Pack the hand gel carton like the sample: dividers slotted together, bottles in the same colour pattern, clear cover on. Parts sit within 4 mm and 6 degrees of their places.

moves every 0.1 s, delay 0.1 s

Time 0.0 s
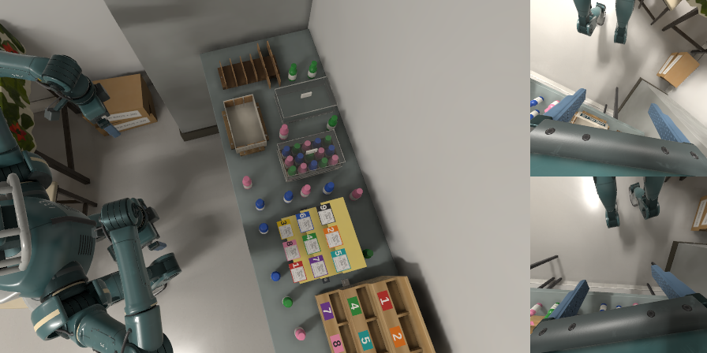C573 R416735284500600501447500585110e433694212 L385716359500600499446501584110e314679375

hold
R500499500 L500499500
R500495500e500495500 L500495500e500495500
R500490500e500490500 L500490500e500490500
R500485500e500485500 L500485500e500485500
R500482500e500482500 L500482500e500482500
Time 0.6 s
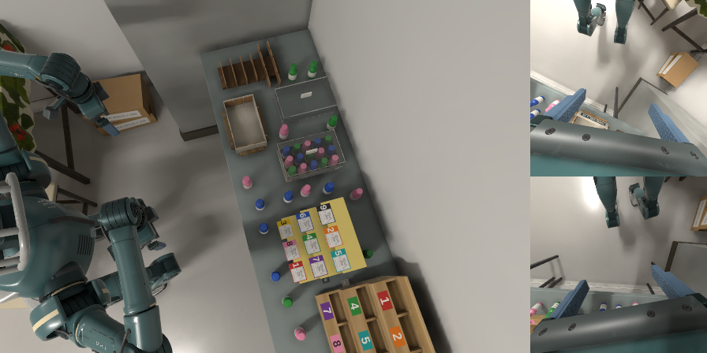C573 R416733284500600501447500585110e433692212 L385714359500600499446501584110e314677375

R500477500e500479500 L500477500e500479499
R500474500e499477501 L500473500e501478499
R500476500e500478500 L500476500e501478499
R500478500e500478500 L500478500e500478500
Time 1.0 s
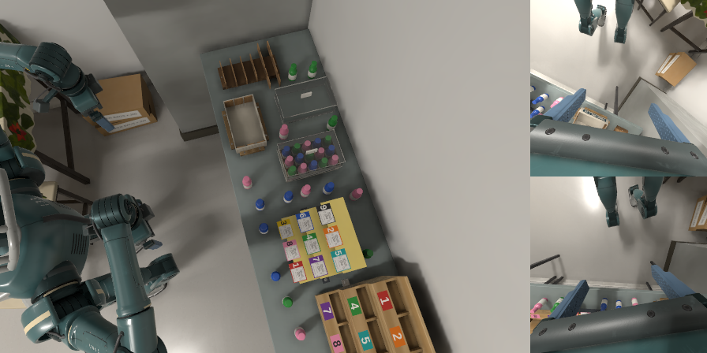C573 R416723284500600501447500585110e432684212 L385705359500600500446501584110e314669375

R500479500e500479500 L500479500e500478500
R500478500e500478500 L500478500e500478500
R500478500e500478500 L500478500e500478500
R500479500e500478500 L500479500e500478501
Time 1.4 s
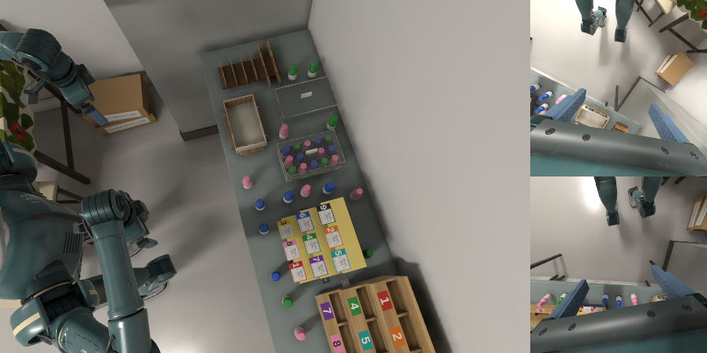C573 R416714284500600501447500585110e432675212 L385696359500600499446501584110e314660375

R500479500e500478500 L500479500e500478500
R500480500e500479500 L500480500e500479500
R500478500e500479500 L500478500e500479500
R500478500e500479500 L500478500e500479500
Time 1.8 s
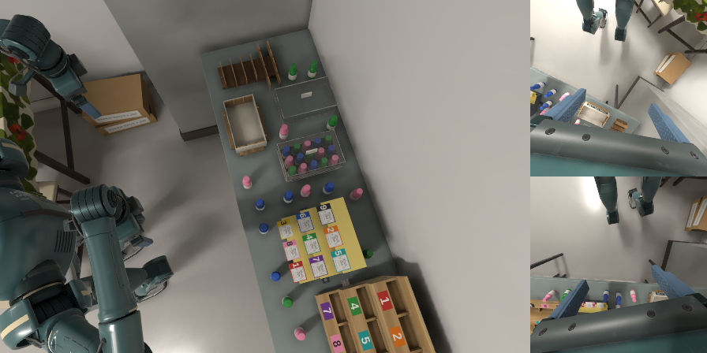C573 R416705284500600501447500585110e432666212 L385687359500600499446501584110e314651375

R500479500e500479500 L500479500e500479500
R500480500e500480500 L500480500e500479500
R500480500e500479500 L500480500e500479500
R500479500e500479500 L500479500e500479500
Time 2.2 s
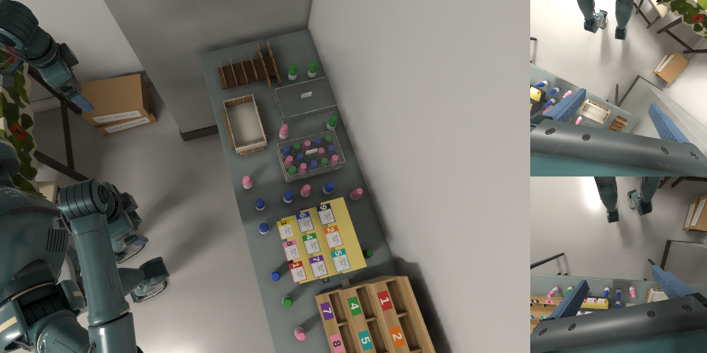C573 R416696284500600501447500585110e432657212 L385678359500600499446501584110e314642375

R500481500e500480500 L500480500e500480501
R500479500e500479500 L500479500e500479500
R500479500e500479500 L500479500e500479500
R500479500e500479500 L500480500e500479500
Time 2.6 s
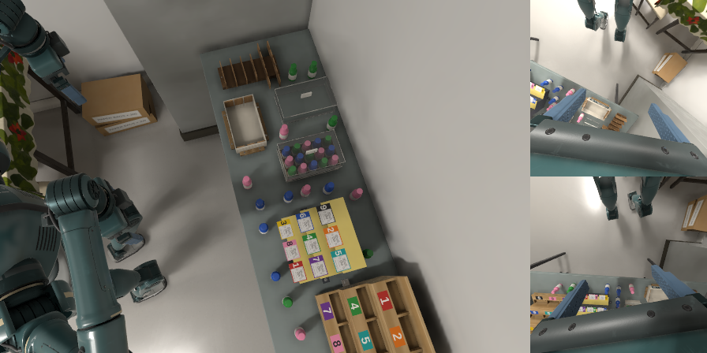C573 R416688284500600501447500585110e432648212 L385669359500600499446501584110e314633375

R500479500e500479500 L500479500e500479500
R500479500e500479500 L500479500e500479500
R500479500e500479500 L500478500e500479500
R500480500e500479500 L500480499e500479500
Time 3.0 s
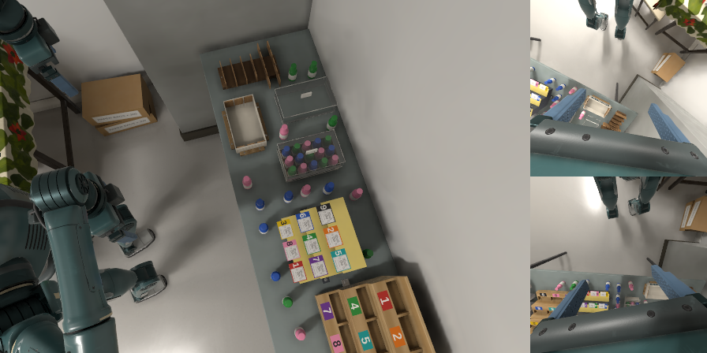C573 R416679284500600501447500585110e432639212 L385660359500600499446501584110e314624375

R500483500e501480499 L500483500e499479501
R500488500e501483499 L500488500e499482502
R500493500e501490499 L500492500e499489501
L500497500
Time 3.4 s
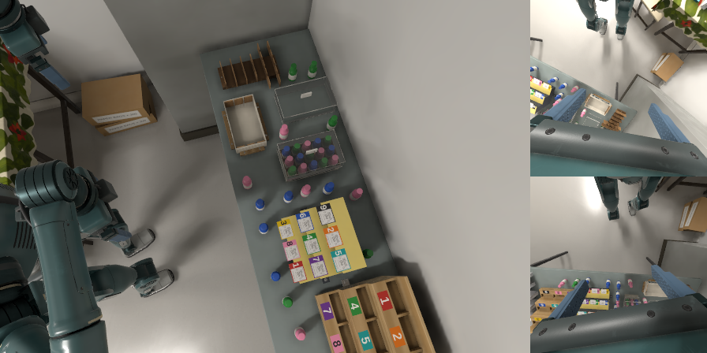C573 R416672284500600501447500585110e433631212 L385653359500600499446501584110e314616375

hold
hold
hold
B501500500
R500499500 B507499499
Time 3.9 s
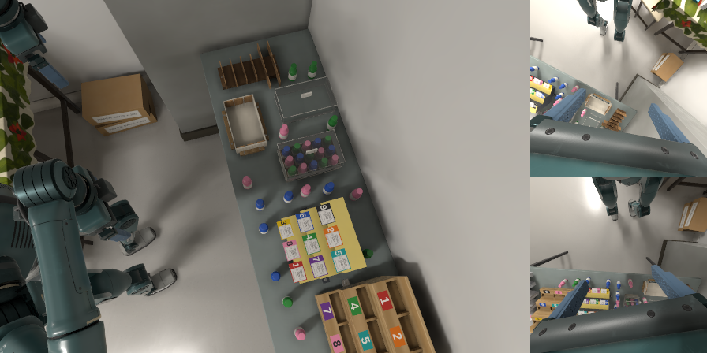C573 R416671284500600501447500585110e433630212 L385653359500600499446501584110e314615375

B516498498
B527496496
B537495495
B546493493
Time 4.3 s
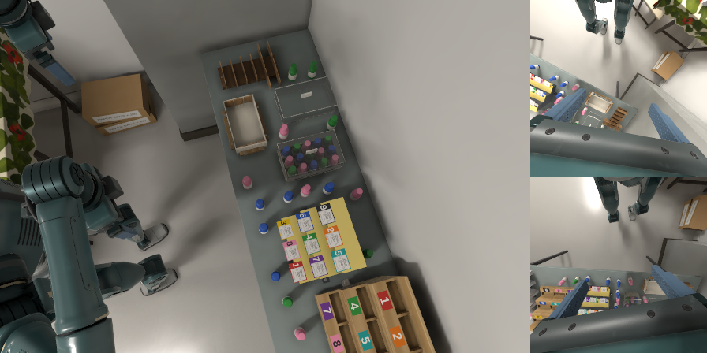C573 R421671286501600501447500585110e438630214 L390652360501600500446501584110e320615378

B554492492
B560492492
B565491491
B568490491
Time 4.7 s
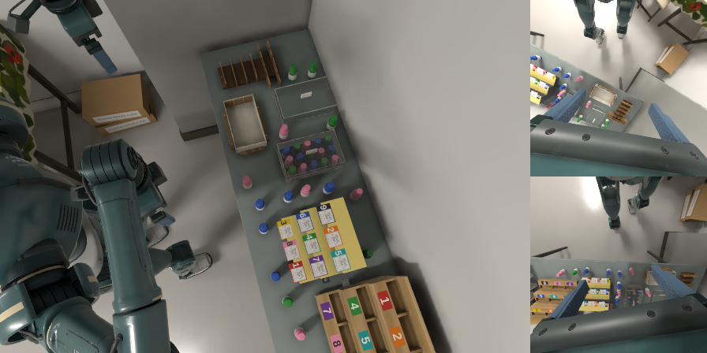C573 R442671293501600501449500586110e456630220 L412652368500600500448501586110e342615387

B571490490
B570490490
B569490490
B566491491
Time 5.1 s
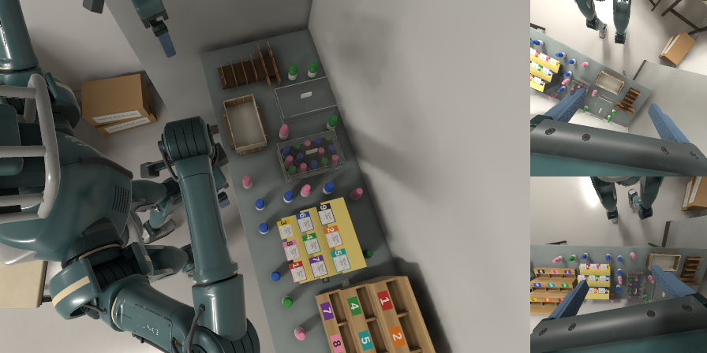C573 R469671302500600501452500588110e482630229 L442653378500600499451501587110e372615398

B561492492
B554492492
B547493493
B539494494
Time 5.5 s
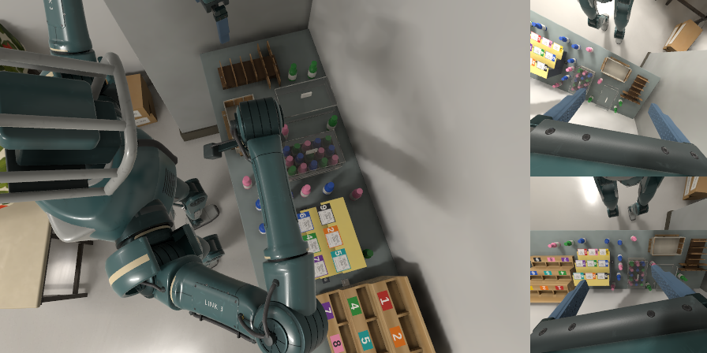C573 R494671309500600501454500589110e505630235 L469653386500600499453501588110e399615408

B530496496
B519497497
B509499499
hold
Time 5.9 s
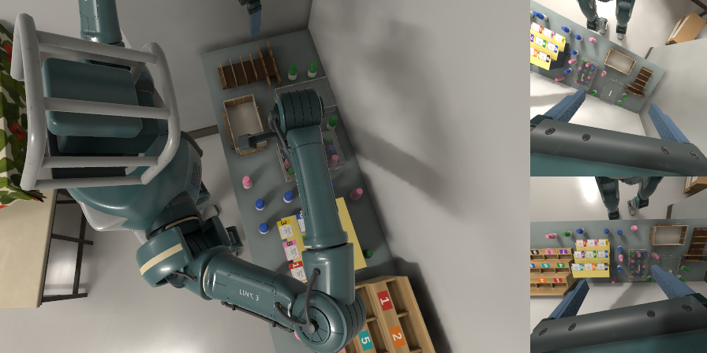C573 R508671312500600501455500589110e517630239 L484653389500600499454501589110e414615412

hold
hold
hold
hold
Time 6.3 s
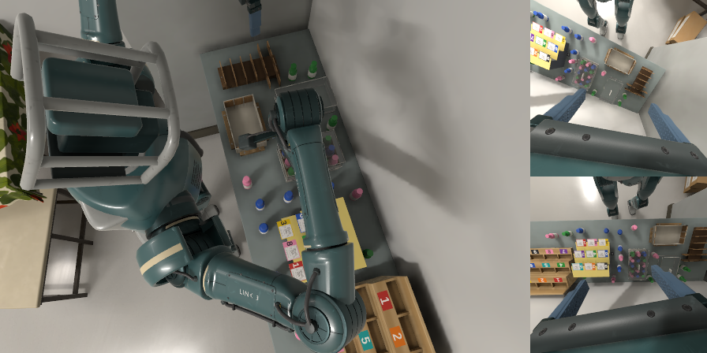C573 R507671312501600501455500589110e517630239 L483652389500600499454501589110e414615412

hold
hold
hold
R499500501500501501500
R496501503501502503500
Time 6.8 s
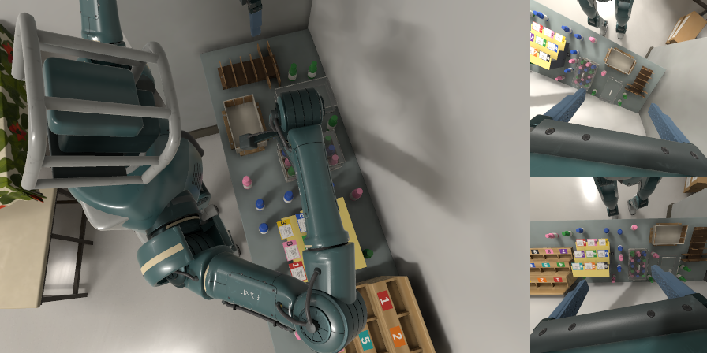C573 R507671312500600501455500589110e517630239 L483652389500600499454501589110e414615412

R491502505502503505500
R487502507504505507500e499499499
R484501510504507509500e498498499
R480500512505510512500e499499500
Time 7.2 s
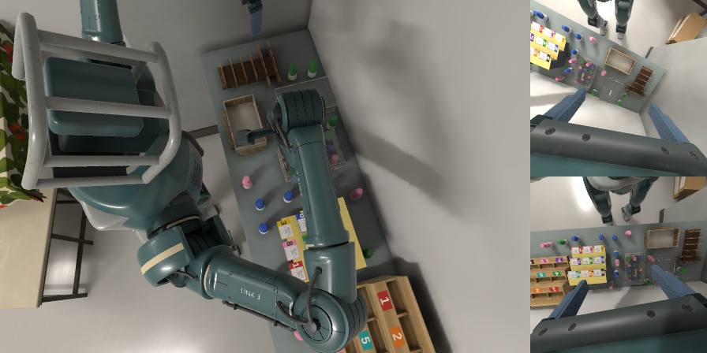C573 R503672315493600505461493592110e517630239 L483652389500600499454501589110e414615412

R475499515505512515500e500499501
R472498517505514517500e499498500
R470495519505516520500e499499501
R469491522504519523500e499499500
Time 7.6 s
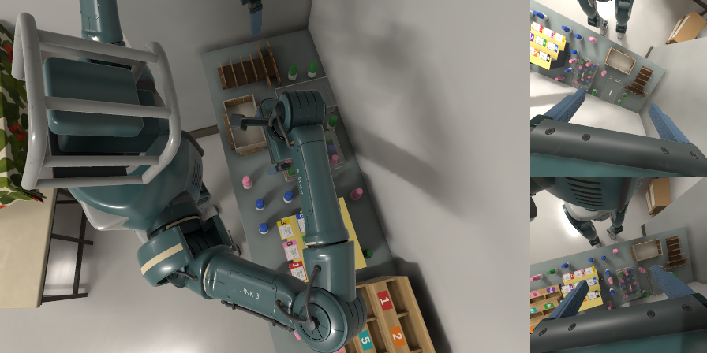C573 R493671321473595515481480596110e517630239 L483652389500600499454501589110e414615412

R468487524503522526500e499499501
R469483527502525528500e500499500
R471478529500527531500e500499500
R476473532498529534500e499498500
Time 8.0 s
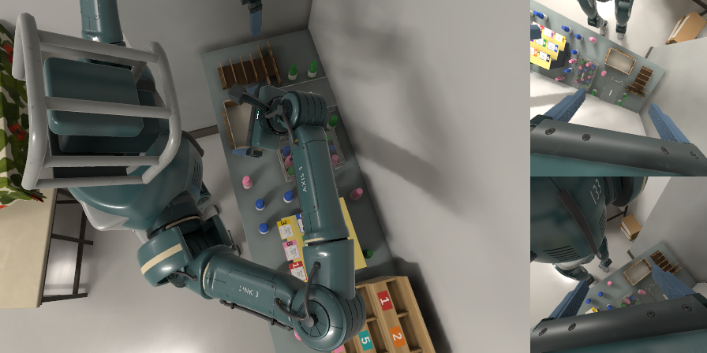C573 R480665332447579532522476595110e516629240 L483652389500600499454501589110e414615412

R483469535496532537500e499499500
R491466537494534540500e499499500
R501466538491535543500e500499500
R512467540489537546500e499499500
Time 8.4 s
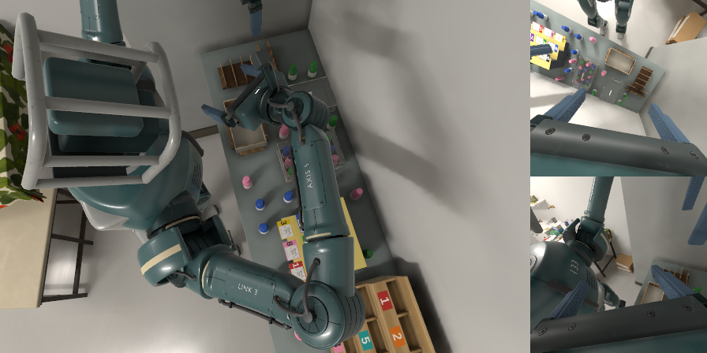C573 R474652346433548556567508574110e516628240 L483652389500600499454501589110e414615412

R524470540487539548500e499499500
R537476538485540551500e499499500
R548485533484540553500e499499500
R558497529483541555500e499499500
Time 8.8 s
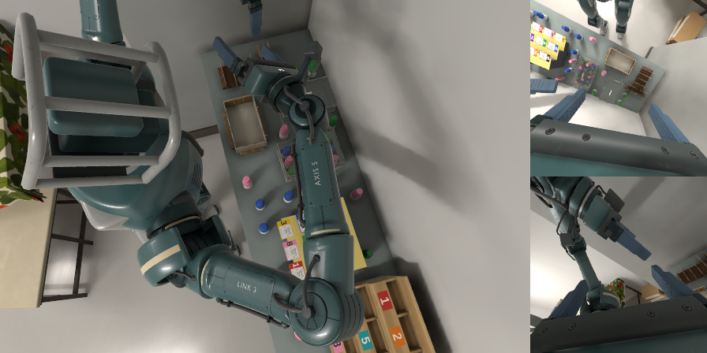C573 R485641362450518585567570525110e515627241 L483652389500600499454501589110e414615412

R565510521483542556500e499498501
R569523512483543557500
R569535501482545557500
R564537490484545555500e496496501
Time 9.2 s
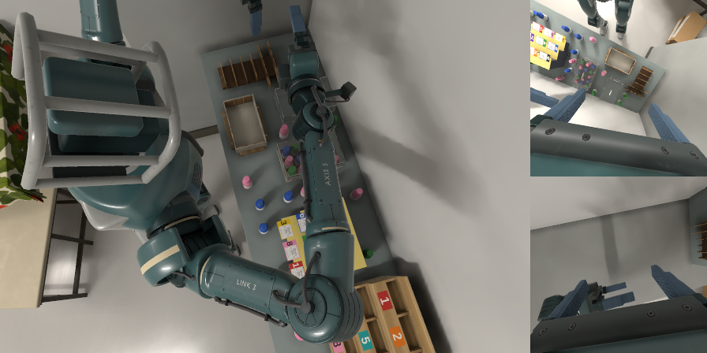C573 R516648369500520598482596480110e515626241 L483652389500600499454501589110e414615412

R556518485490545550500e492491501
R542462491503540540500e484482503
R527404497515534531500e475472505
R519402495519533534500e475473508
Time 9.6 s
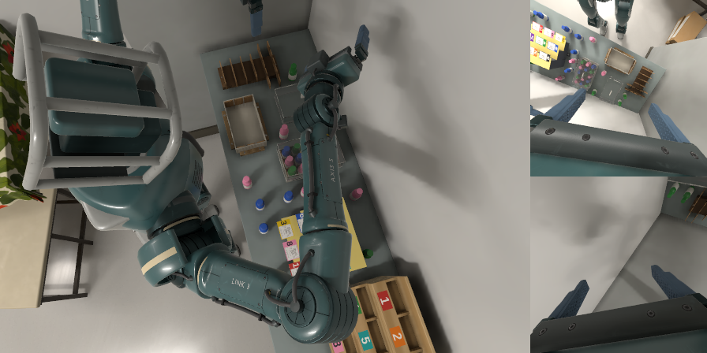C573 R534636366537531588425565509110e509619242 L483652389500600499454501589110e414615412

R522449486516535542500e482482509
R529497479511537547500e490490510
R529522475507537547500e495494510
R521529473505537545500e497495509
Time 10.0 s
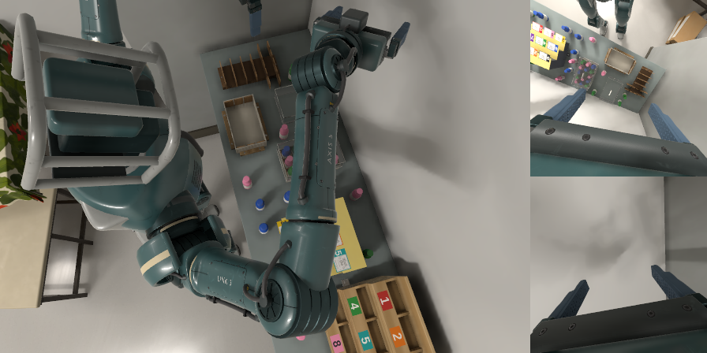C573 R543625359554543573417514553110e504615245 L483652389500600499454501589110e414615412

R512530471505537542500e497495509
R505528471504537538500
R501526472503537535500
R496523473501536532500
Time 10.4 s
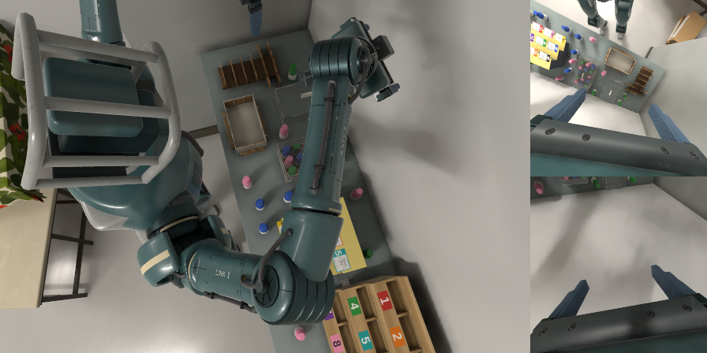C573 R547639346550574545469467589110e502612250 L483652389500600499454501589110e414615412

R491519475500534530500
R488514476499533527500
R486511478499532524500
R485508480498529521500
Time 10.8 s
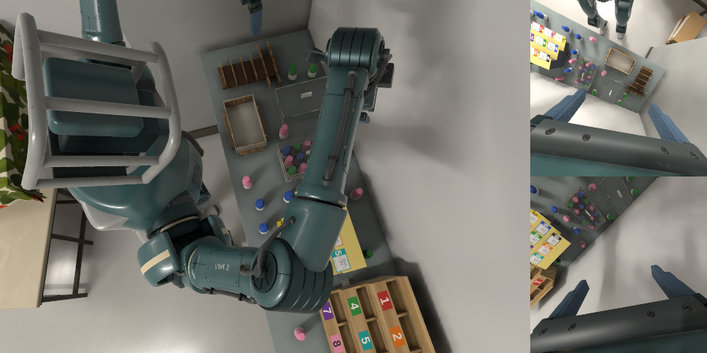C573 R543645337536590526521465591110e502612252 L483652389500600499454501589110e414615412

R484506481497527519500
R484503484496525516500
R485501486495522514500
R486500488495519513500
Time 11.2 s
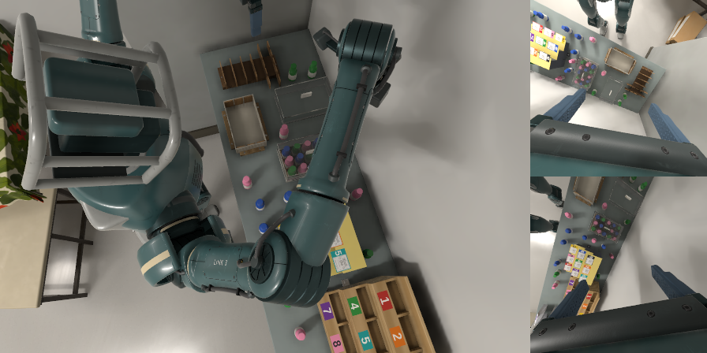C573 R537647329518598512561479576110e501611254 L483652389500600499454501589110e414615412

R487499489496517511500
R489499491496514509500
R491498492497512507500
R492498494497509506500
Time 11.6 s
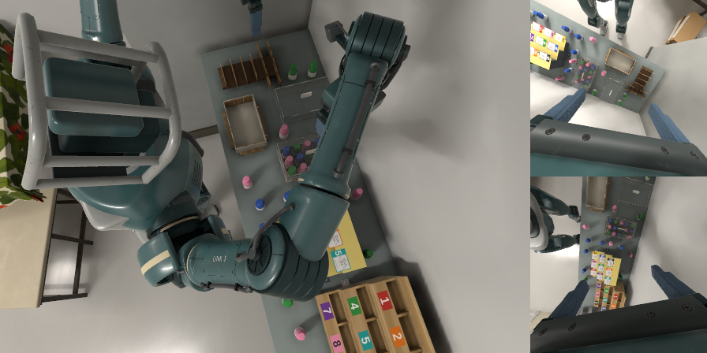C573 R531646325504600502580495559110e500610257 L483652389500600499454501589110e414615412

R494498496498506504500
R497499498499504502500
R499500499499502501500
hold
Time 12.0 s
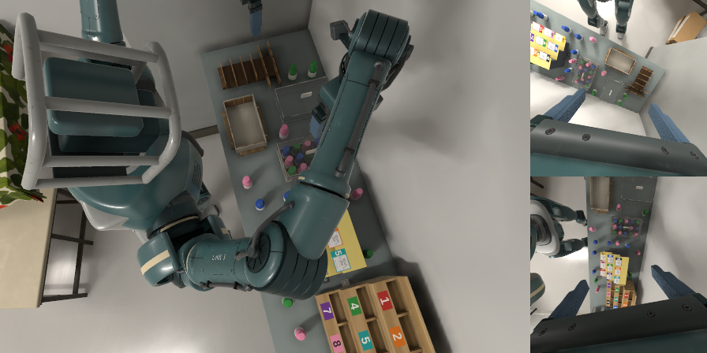C573 R530646324500600500584500554110e500610257 L483652389500600499454501589110e414615412

hold
L501506503500498500460
L501514507500496500460
L503527514500491500460e501515516
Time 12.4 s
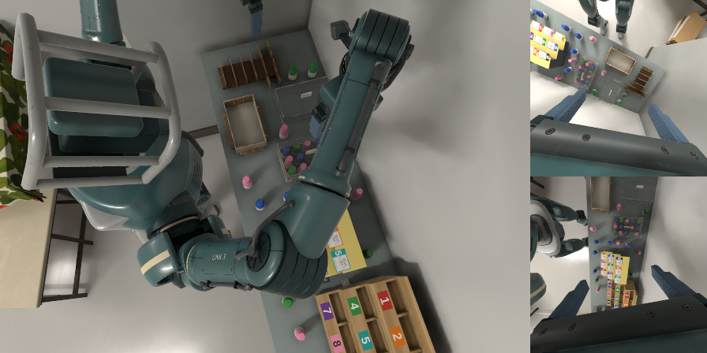C573 R530646323500600500584500554110e500610257 L483654390500600500453501588104e414615413

L505538520500487500460
L506549525500484500460
L506554527500483500460e500526523
L506556528500482500460
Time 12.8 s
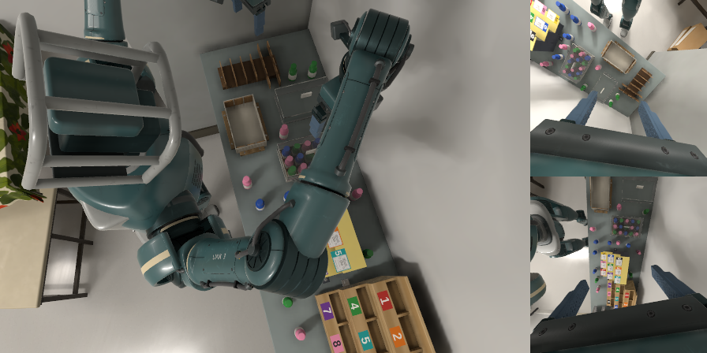C573 R530646324500600500584500554110e500610257 L485674400500600500434500575064e414625422

L506556529500481500460e502530521
L506556529500481499465e502531520
L506557528500482499500e503536520
L507556528500482500500e504532516
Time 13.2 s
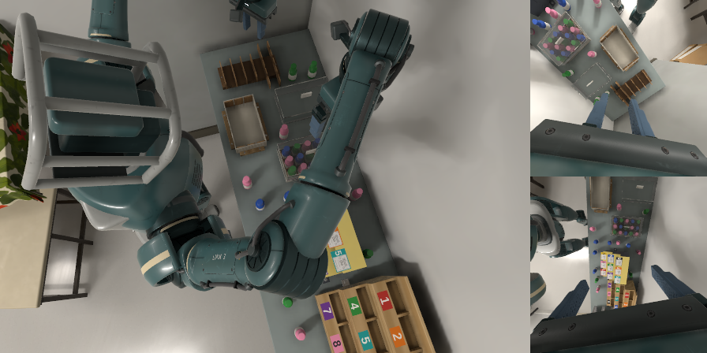C573 R530646324500600500584500554110e500610257 L487695410500600499418501558032e415635429

L507557529500481500500e505531513
L507557529501481500500e505529511
L506557528500482499500e506531510
L507557528500482499500e506533509
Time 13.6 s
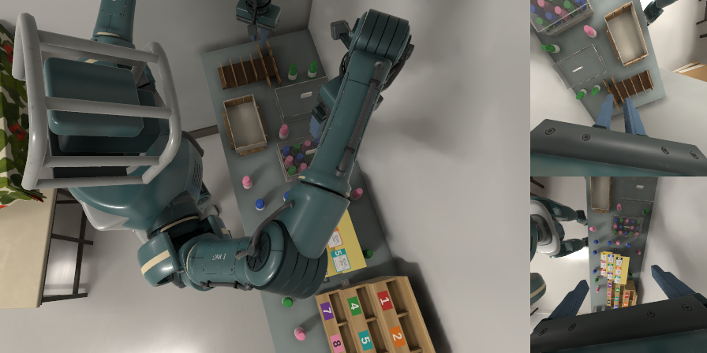C573 R530646324500600500584500554110e500610257 L490719422500600500406500534020e417648435

L507556528500481500500
L506557528500481500500
L507556528501482499500
L507557528501482499500
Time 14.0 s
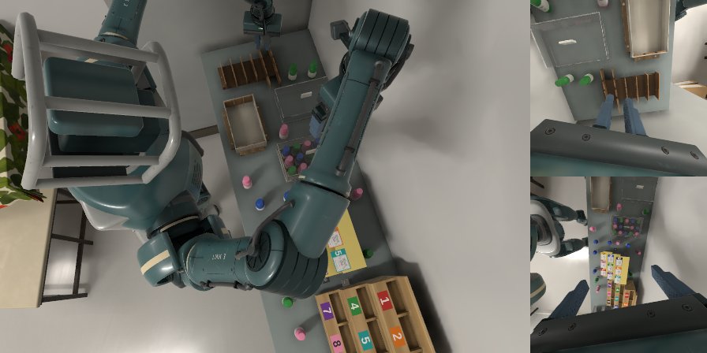C573 R530646324500600500584500554110e500610257 L493746435500600500400500504020e423663437

L507556527500482500500
L506555526500483500500
L506552523500485499500e522526493
L505542516500489499500e518523493
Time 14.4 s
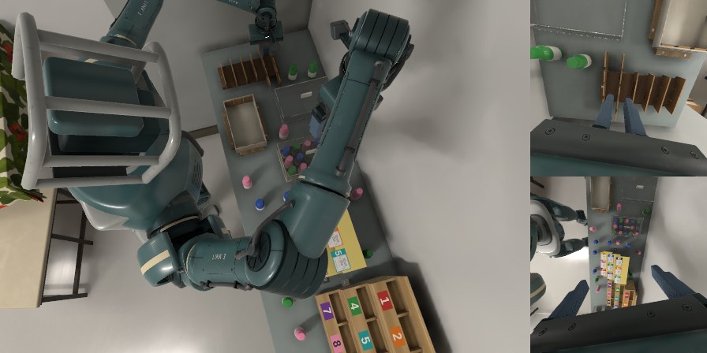C573 R530646324500600500584500554110e500610257 L494766445499600500402499483020e429672436

L504530510500493499500
L502518504
L501509502
L501503500
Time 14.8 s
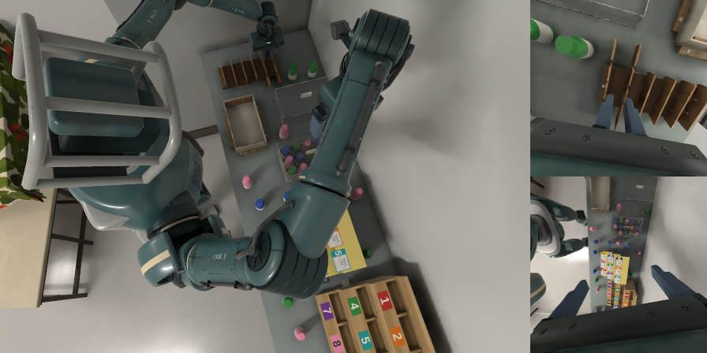C573 R530646324500600500584500554110e500610257 L495777449500600500403500474020e435680434

hold
hold
hold
L495501499
L491504497
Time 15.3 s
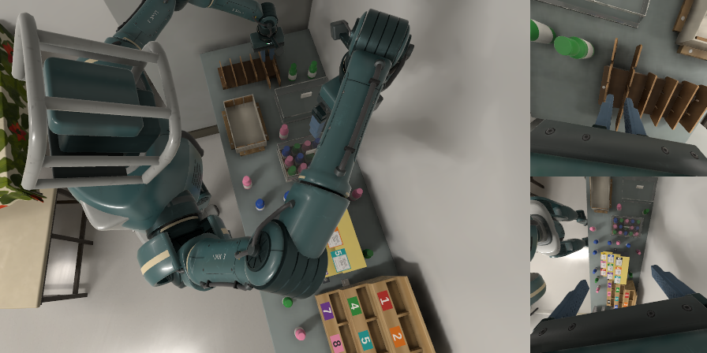C573 R530646324500600500584500554110e500610257 L495778449500600500403500474020e435681434

L491508497
L494511498
L497515500
L500518500
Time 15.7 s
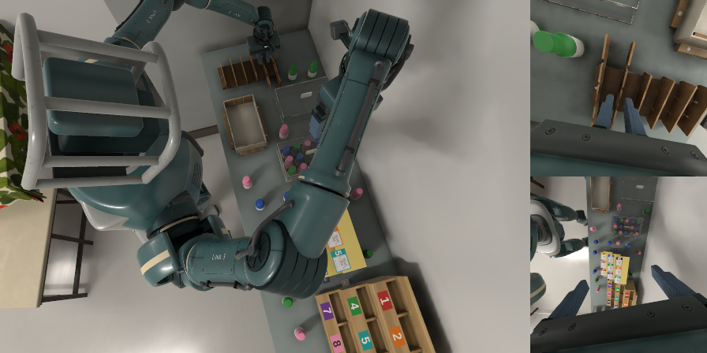C573 R530646324500600500584500554110e500610257 L492781448500600500403500474020e433682434

L501516499
L500511499500500500481
L500505500
hold
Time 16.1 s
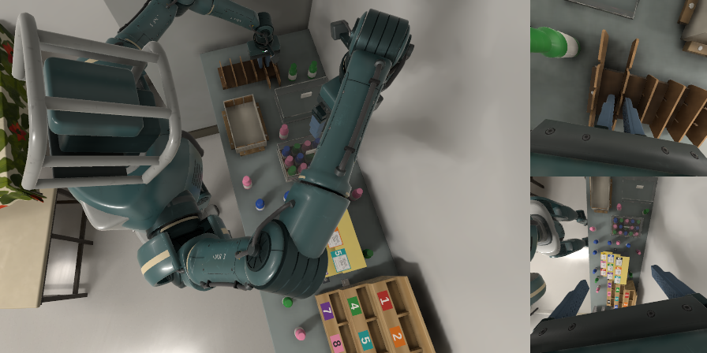C573 R530646324500600500584500554110e500610257 L492787448500600500403500474012e435686433

hold
hold
L500497500
L500495500
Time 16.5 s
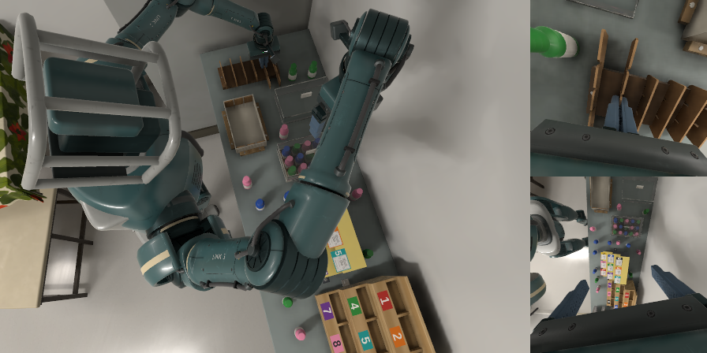C573 R530646324500600500584500554110e500610257 L492787448500600500403500474002e435686433

L500491500
L499487498
L498480491
L495475480e486484507
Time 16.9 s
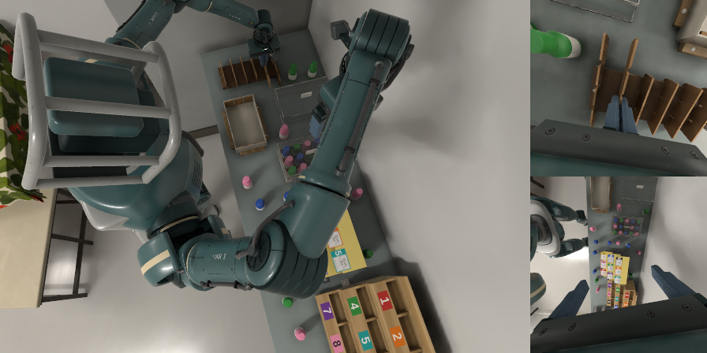C573 R530646324500600500584500554110e500610257 L492783447500600500403500474002e434683434

L493475464e485483507
L490481451e488485505
L488490442500500501500e491496503
L488495440e494501502
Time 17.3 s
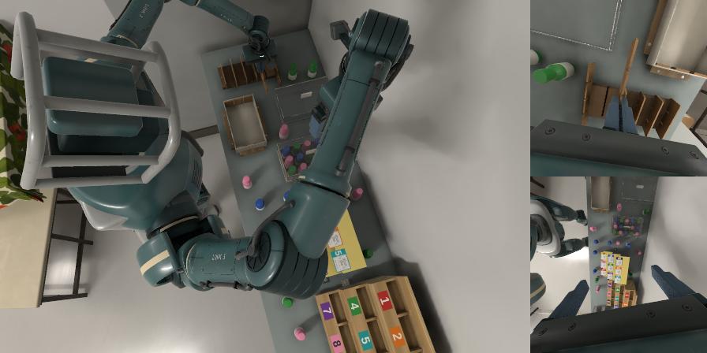C573 R530646324500600500584500554110e500610257 L489774431500600500403500474002e428677437

L487501439e503504499
L488500440500500500500e510500497
L489501441
L489503446
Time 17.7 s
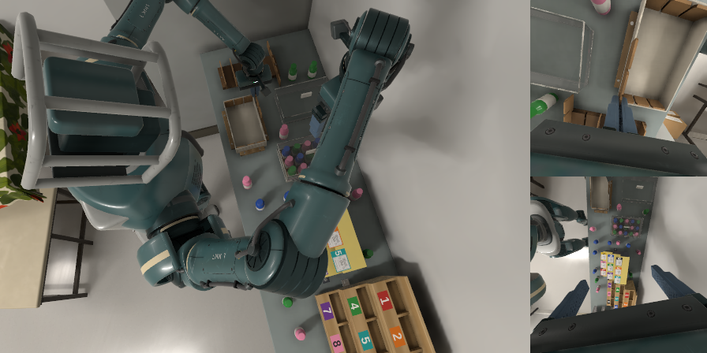C573 R530646324500600500584500554110e500610257 L484773405500600500403500474002e429677436

L491504457
L494505469
L497506484
L499505494
